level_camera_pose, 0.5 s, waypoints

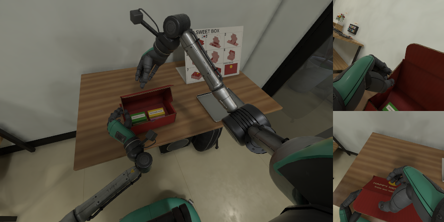R -78 316 397, -35 83 -44, -32 34 88, 62, tips 15 8 125, 21 85 126, 4 85 126, -13 85 122, -27 89 109. L -149 421 332, -8 23 97, 91 42 -2, 0, tips 16 -39 124, 21 -57 126, 4 -50 125, -13 -56 121, -28 -50 110. Base. Head -20 41. Camera 1245, 5 77 63, 100 -6 0
R480579349465583456468534588062t500500500i500500500m500500500r500500500l500500500 L463605333492523597591542498000t500500500i500500500m500500500r500500500l500500500 B500500500 E500500

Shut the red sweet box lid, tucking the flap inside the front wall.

R475589340462588471459512590063t500499500l500501500 Lt495487495i499512496
